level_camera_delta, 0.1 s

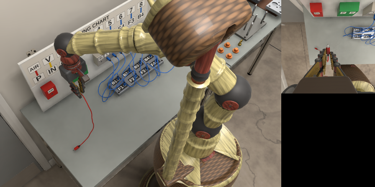R -234 967 668, 0 100 1, 71 -1 71, 12. Base. Camera 1287, 2 83 56, 100 -2 0

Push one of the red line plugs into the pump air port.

R500501502500500500488
